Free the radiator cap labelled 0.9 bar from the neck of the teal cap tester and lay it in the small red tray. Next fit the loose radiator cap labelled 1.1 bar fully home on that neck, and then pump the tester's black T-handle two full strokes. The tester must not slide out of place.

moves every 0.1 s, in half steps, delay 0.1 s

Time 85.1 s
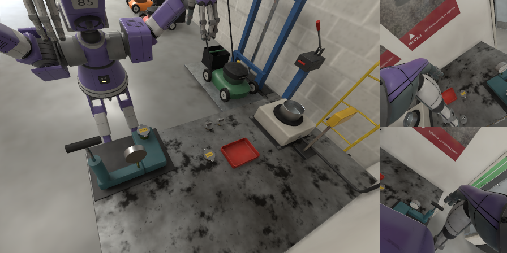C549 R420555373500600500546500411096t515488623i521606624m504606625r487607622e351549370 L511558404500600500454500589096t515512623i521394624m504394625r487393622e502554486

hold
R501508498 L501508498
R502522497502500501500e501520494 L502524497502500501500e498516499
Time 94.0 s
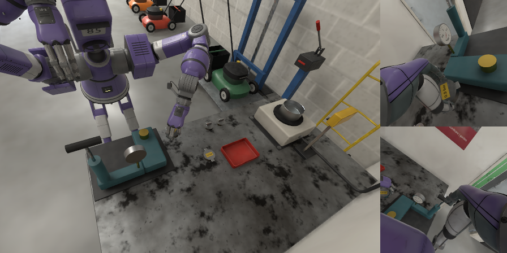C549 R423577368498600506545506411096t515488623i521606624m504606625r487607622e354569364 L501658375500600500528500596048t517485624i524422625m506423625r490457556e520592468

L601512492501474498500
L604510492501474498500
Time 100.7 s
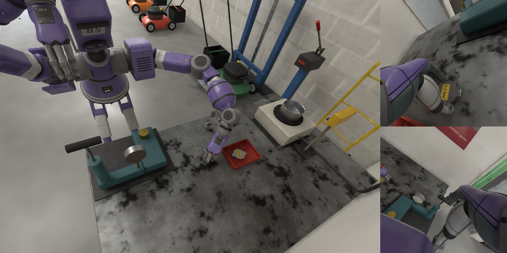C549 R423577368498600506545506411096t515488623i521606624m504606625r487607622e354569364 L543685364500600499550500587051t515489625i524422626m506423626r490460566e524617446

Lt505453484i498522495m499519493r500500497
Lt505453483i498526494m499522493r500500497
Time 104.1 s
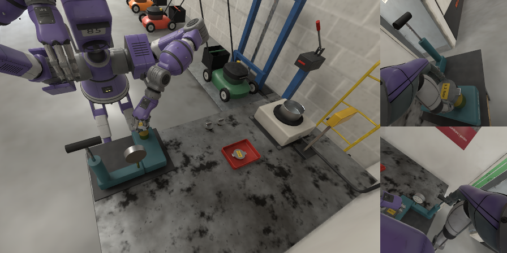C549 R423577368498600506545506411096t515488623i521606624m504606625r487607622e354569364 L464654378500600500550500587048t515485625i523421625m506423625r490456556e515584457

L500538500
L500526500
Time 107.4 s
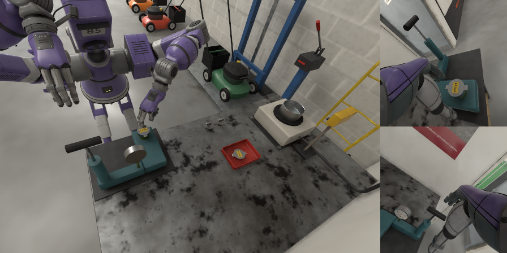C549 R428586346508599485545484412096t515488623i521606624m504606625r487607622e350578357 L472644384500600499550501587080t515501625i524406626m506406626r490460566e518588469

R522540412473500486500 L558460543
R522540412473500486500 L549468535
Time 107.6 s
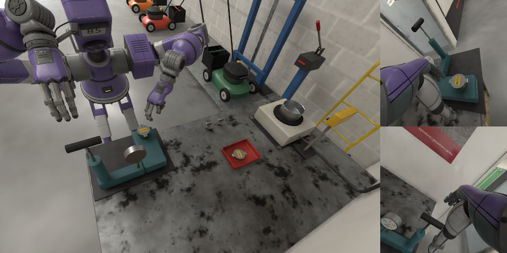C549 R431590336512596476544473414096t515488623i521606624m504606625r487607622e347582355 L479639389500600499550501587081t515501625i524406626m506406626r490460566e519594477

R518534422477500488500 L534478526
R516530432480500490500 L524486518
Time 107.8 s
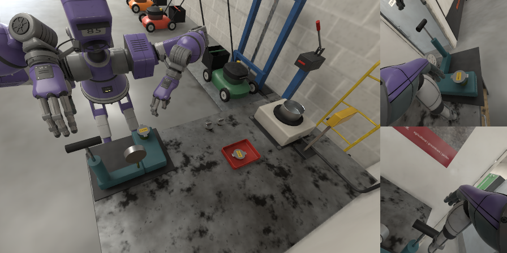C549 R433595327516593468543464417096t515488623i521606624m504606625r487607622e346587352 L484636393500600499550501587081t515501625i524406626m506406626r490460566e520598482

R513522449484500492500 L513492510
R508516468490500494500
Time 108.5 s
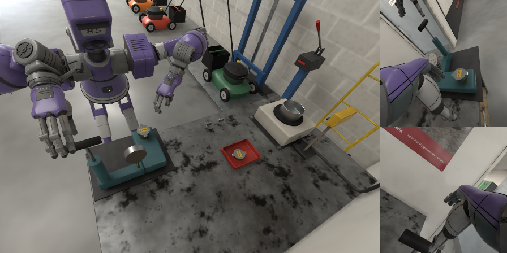C549 R436599316521588459540453421096t515488623i521606624m504606625r487607622e344594349 L486635394500600500550500587081t515501625i524406626m506406626r490460566e520600484

Rt534524502i501513494m500508499r500503499
Rt557554489i503522488m500522495r499512496
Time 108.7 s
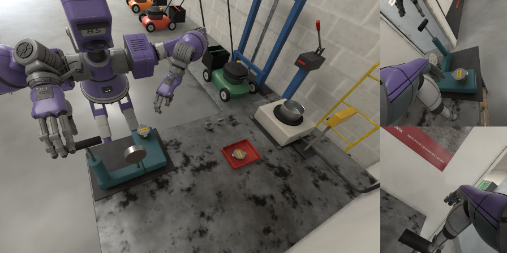C549 R436599316521589459540453421096t518490624i521607624m504607625r487607622e344594349 L486635394500600500550500587081t515501625i524406626m506406626r490460566e520600484

Rt553580469i505532477m500535486r497525488
Rt516589453i504526479m500532484r496528484
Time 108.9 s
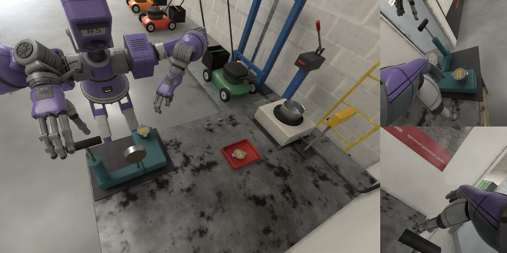C549 R436599316521589459540453421077t571536614i524627613m504628620r486619617e344594349 L486635394500600500550500587081t515501625i524406626m506406626r490460566e520600484

Rt487566461i503515486m501521486r497520486
Rt479536478m501510491r498510491
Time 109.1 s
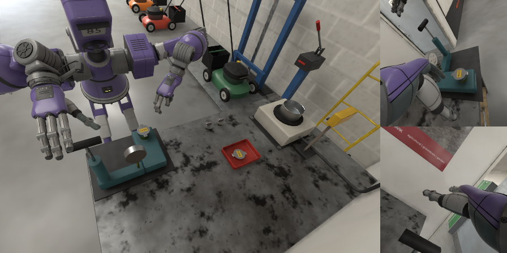C549 R436599316521589459540453421039t572589583i526641600m504646609r484637606e344594349 L486635394500600500550500587081t515501625i524406626m506406626r490460566e520600484

Ri501503496m500507493r499506493
Rt493505498i500502497m500505495r499506493
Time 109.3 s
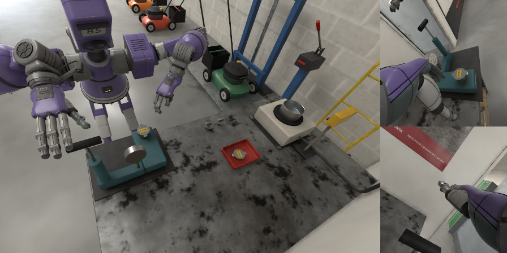C549 R436599316521589459540453421030t560601576i527642599m505650605r483640602e344594349 L486635394500600500550500587081t515501625i524406626m506406626r490460566e520600484

R499516502t496503499
R498544503t497501500
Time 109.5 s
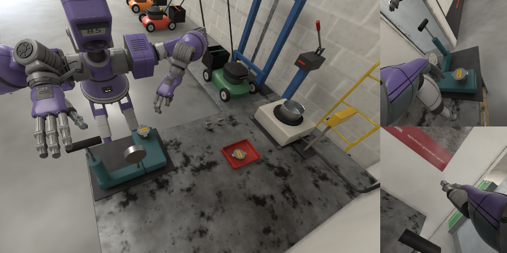C549 R436599316521588459540453421031t558603575i527643597m504653602r483643599e344594349 L486635394500600500550500587081t515501625i524406626m506406626r490460566e520600484

R498570503t498501499
R497582501e485530493
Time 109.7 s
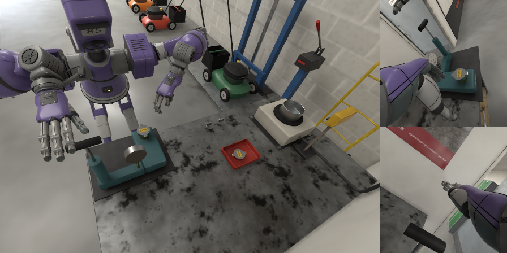C549 R435605317521588458540453421030t556603575i527643597m504653602r483645597e343596349 L486635394500600500550500587081t515501625i524406626m506406626r490460566e520600484

R500586500
R500576500
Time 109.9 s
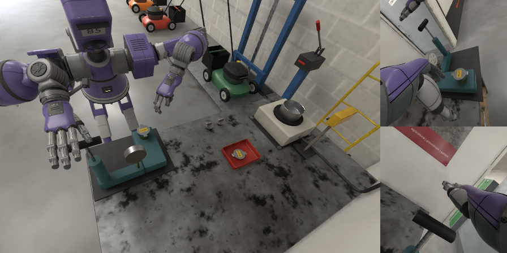C549 R435614317521588458540453421030t555604574i527643597m504653602r483645597e341599348 L486635394500600500550500587081t515501625i524406626m506406626r490460566e520600484

R500566500
R500554500
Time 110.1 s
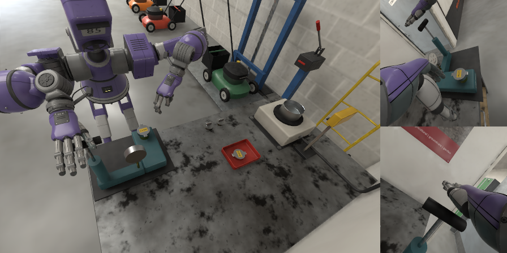C549 R435624317521588459540453421030t555604574i527643597m504653602r483645597e340604347 L486635394500600500550500587081t515501625i524406626m506406626r490460566e520600484

R500550500
R501552498t499500500
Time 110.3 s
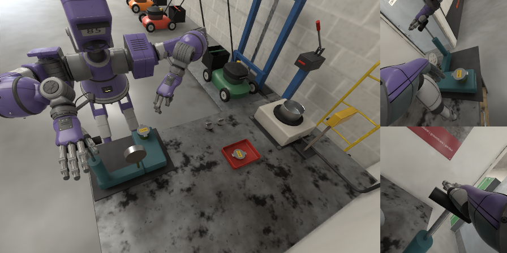C549 R435628317522588458540453421029t555604574i527643597m504653602r483645597e340607346 L486635394500600500550500587081t515501625i524406626m506406626r490460566e520600484

R501560498
R501566498t499500501
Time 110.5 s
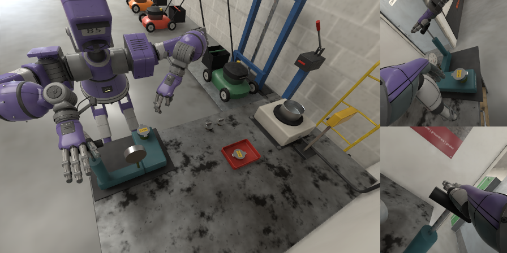C549 R435632317522588459540453421029t554604574i527643597m504653602r483645597e340608346 L486635395500600500550500587081t515501625i524406626m506406626r490460566e520600484

R502570497
R500570496e500526496
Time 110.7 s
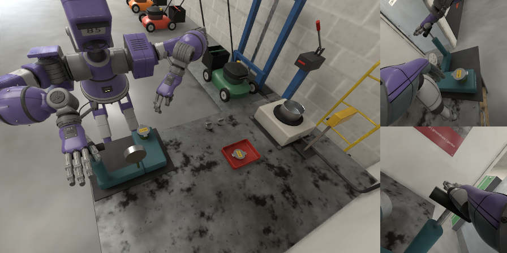C549 R436638317523588459540453421029t553605574i527643597m504653602r483645597e339612345 L486635395500600500550500587081t515501625i524406626m506406626r490460566e520600484

R499566494t501500500e502520497
R499562494t502499500
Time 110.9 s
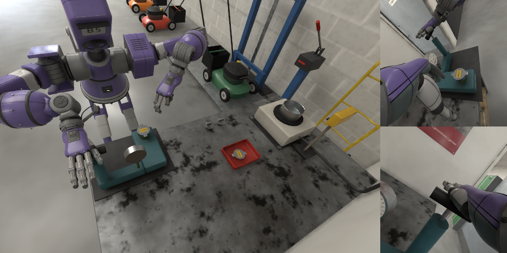C549 R436641317523588459540453421029t554605574i527643597m504653602r483645597e339613345 L486634395500600500550500587081t515501625i524406626m506406626r490460566e520600484

R500556493t502499500
R498552492t502499501
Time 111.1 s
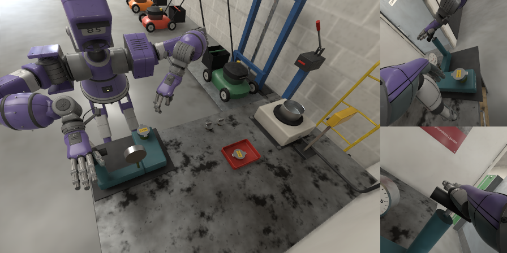C549 R436644317523588459540453421029t554605574i527643597m504653602r483645597e339614345 L486635395500600500550500587081t515501625i524406626m506406626r490460566e520600484

R500548493t502499501
L503502495
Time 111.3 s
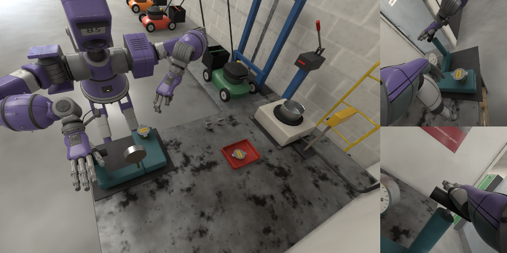C549 R436644317524588459539453421029t556604574i527643597m504653602r483645597e339615345 L486634395500600500550500587081t515501625i524406626m506406626r490460566e520600484

Rt500499501
Rt501499501
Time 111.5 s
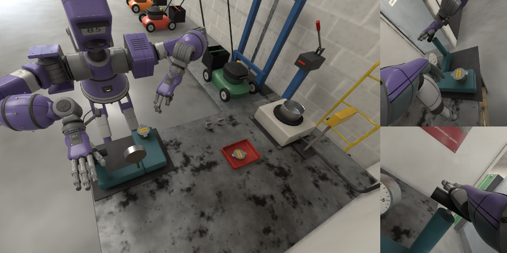C549 R436645317524588459539453421030t557604574i527643597m504653602r483645597e339615345 L486635395500600500550500587081t515501625i524406626m506406626r490460566e520600484

Rt500499501
R499532494
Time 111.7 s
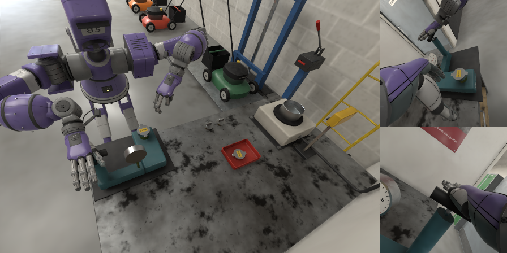C549 R436645317524588460539453421030t557604574i527643597m504653602r483645597e339615345 L486635395500600500550500587081t515501625i524406626m506406626r490460566e520600484

R498504496
R497470498t500499501
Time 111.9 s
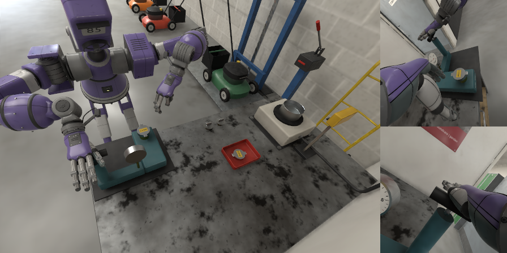C549 R435644317523589461540455420030t555604574i527643597m504653602r483645597e339614345 L486635394500600500550500587081t515501625i524406626m506406626r490460566e520600484

R498438499
R500422500t501499501
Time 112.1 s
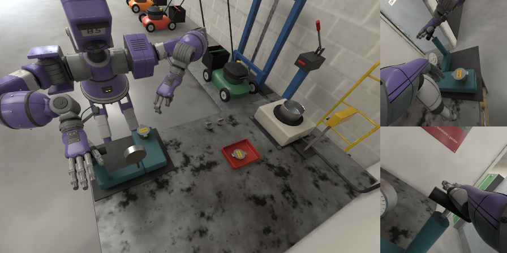C549 R435637317522589460540454421030t555603575i527643597m504653602r483645597e339611346 L486635394500600500550500587081t515501625i524406626m506406626r490460566e520600484

R500426500t503499501
R500444500
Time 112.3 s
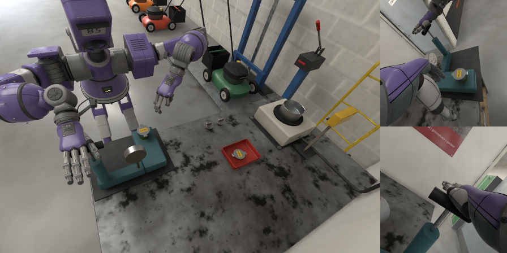C549 R435631317522589460540454421030t556603575i527644597m504653602r483645597e339609346 L486635394500600500550500587081t515501625i524406626m506406626r490460566e520600484

R500472500t500501500
R499506497t497501500
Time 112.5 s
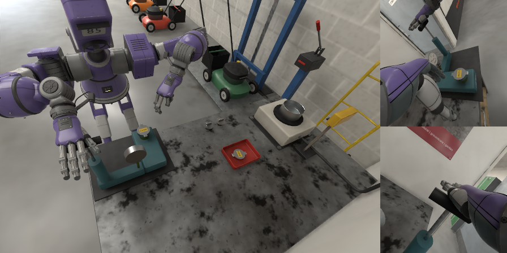C549 R435626317521589459540454421031t558602575i527644597m504653602r483645597e340606346 L486635394500600500550500587081t515501625i524406626m506406626r490460566e520600484

R501534498t497502499e497510498
R502552497t497502499e498520496
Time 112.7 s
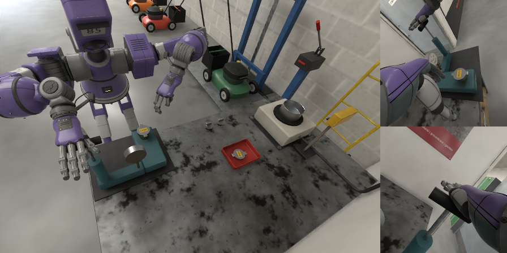C549 R435627317522588458540453421030t556603575i527644597m504653602r483645597e340606346 L486635394500600500550500587081t515501625i524406626m506406626r490460566e520600484

R502568497t496502499e499526494
R500584496
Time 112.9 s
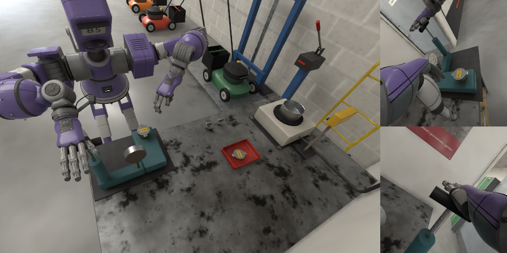C549 R435631317523588459539453421028t553605574i527644597m504653602r483645597e339608346 L486635395500600500550500587081t515501625i524406626m506406626r490460566e520600484

R500586496
R502588497t504498501
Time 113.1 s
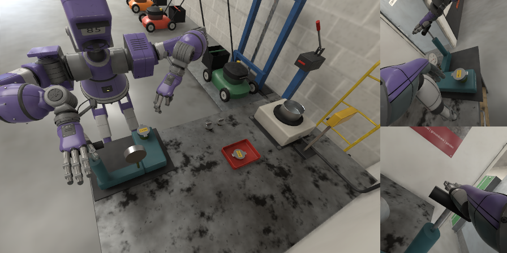C549 R435636317524588459539453421027t550606574i527644597m504653602r483645597e339610346 L486635395500600500550500587081t515501625i524406626m506406626r490460566e520600484

R502586497t506497501
R502582497t507497501
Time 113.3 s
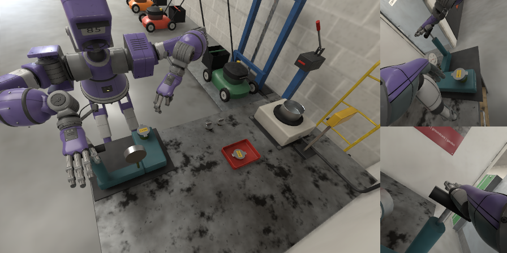C549 R435639317524588459539453421028t551606574i527644597m504653602r483645597e339611346 L486635395500600500550500587081t515501625i524406626m506406626r490460566e520600484

R502578497t507497501
R502574497t507496501
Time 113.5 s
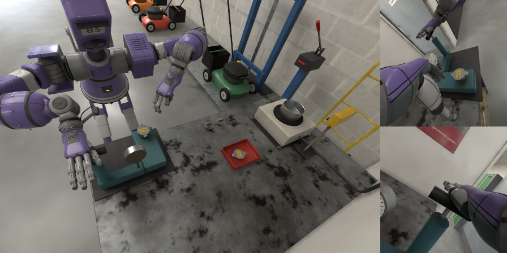C549 R435642317525588460539453421029t554605574i527644597m504653602r483645597e339614345 L486634395500600500550500587081t515501625i524406626m506406626r490460566e520600484

R500570496t505497501
R502564497t505497501
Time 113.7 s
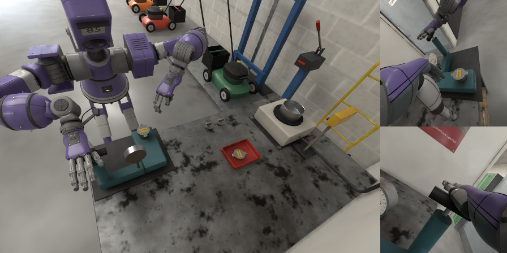C549 R435644317525588460538453420029t554605574i527644597m504653602r483645597e339615345 L486634395500600500550500587081t515501625i524406626m506406626r490460566e520600484

R504560498
hold
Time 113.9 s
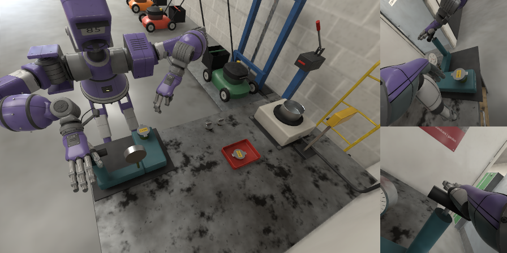C549 R435644317525588461538454420029t554604574i527644597m504653602r483645597e338615345 L486634395500600500550500587081t515501625i524406626m506406626r490460566e520600484

hold
R503542499
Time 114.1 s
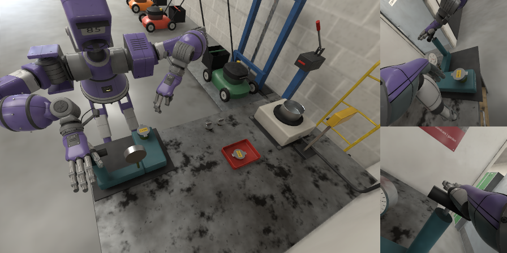C549 R435644317526588461538454420029t555604574i527644597m504653602r483645597e338615345 L486634395500600500550500587081t515501625i524406626m506406626r490460566e520600484

R503522499
R502496501
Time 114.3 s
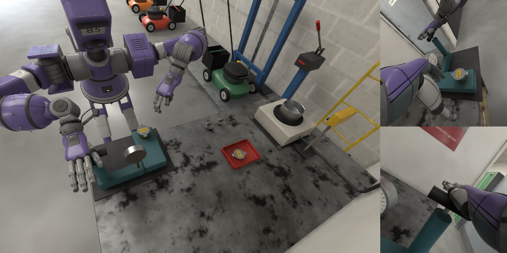C549 R435644317525589462538455420030t555604574i527644597m504653602r483645597e338615345 L486635395500600500550500587081t515501625i524406626m506406626r490460566e520600484

R503466502
R503436502t504498501e510462504
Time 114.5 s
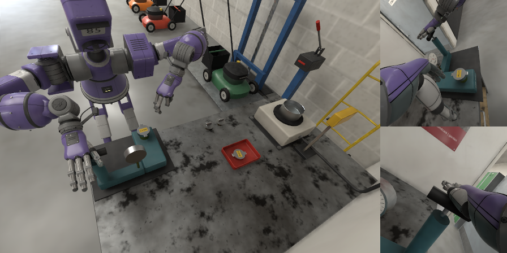C549 R435642317523589462539455420030t557603575i527644597m504653602r483645597e338614345 L486635394500600500550500587081t515501625i524406626m506406626r490460566e520600484

R504420505e508456505
R501420506e507458507
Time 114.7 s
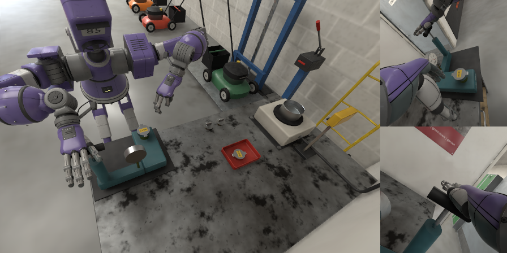C549 R435633317523589460540454420031t558602575i527644597m504653602r483645597e339610346 L486634394500600500550500587081t515501625i524406626m506406626r490460566e520600484

R499420509t501500500e506458509
R490426524t501500499
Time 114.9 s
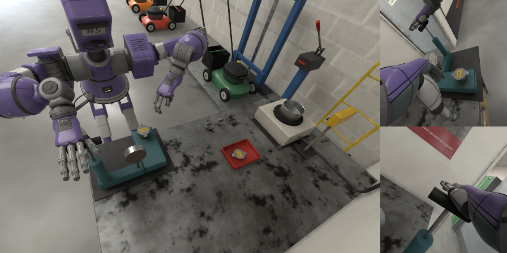C549 R435623318522589460540454421032t560602575i527644597m504653602r483645597e340604347 L486635394500600500550500587081t515501625i524406626m506406626r490460566e520600484

R478434543t497502499
R471450555t496502499
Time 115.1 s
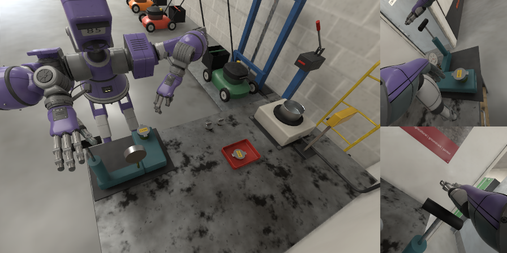C549 R433617320521589459540454421032t560602575i527644597m504653602r483645597e339602348 L486635394500600500550500587081t515501625i524406626m506406626r490460566e520600484

R468464558
R476476546
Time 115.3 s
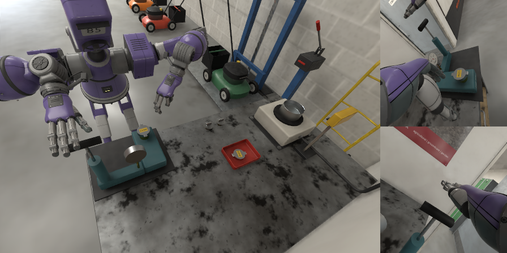C549 R430612327522588458540453421030t557603575i527644597m504653602r483645597e338599349 L486635394500600500550500587081t515501625i524406626m506406626r490460566e520600484

R484484533
R493494515
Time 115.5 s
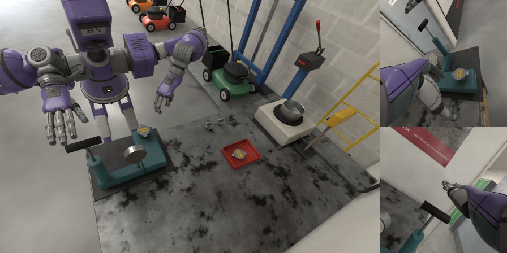C549 R428610331522588458540453421030t556604574i527644597m504653602r483645597e336597351 L486635394500600500550500587081t515501625i524406626m506406626r490460566e520600484

hold
hold
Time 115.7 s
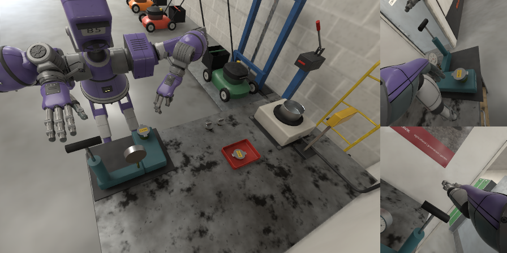C549 R427609333521588458540453421030t556604574i527644597m504653602r483645597e336596351 L486635394500600500550500587081t515501625i524406626m506406626r490460566e520600484

R500500500
hold
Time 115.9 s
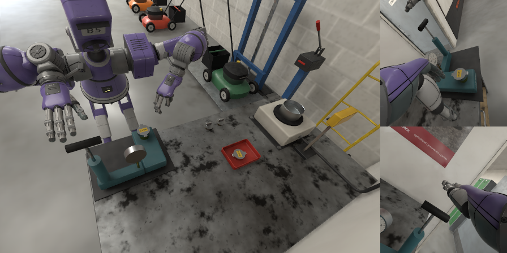C549 R427609332521588459540453421030t556604574i527644597m504653602r483645597e336596351 L486635394500600500550500587081t515501625i524406626m506406626r490460566e520600484

hold
hold
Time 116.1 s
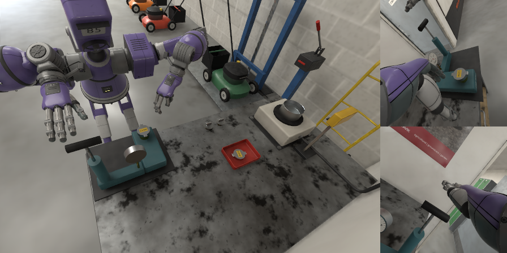C549 R427609333521589459540453421030t556604574i527644597m504653602r483645597e336596351 L486635394500600500550500587081t515501625i524406626m506406626r490460566e520600484

hold
hold
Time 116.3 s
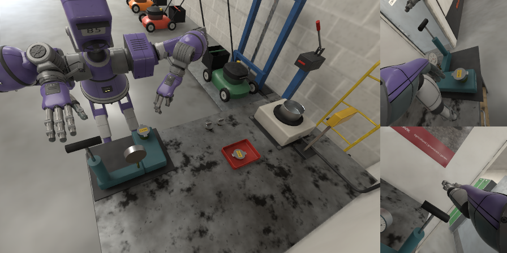C549 R427609333521589459540453421030t556604574i527644597m504653602r483645597e336596351 L486635394500600500550500587081t515501625i524406626m506406626r490460566e520600484

done
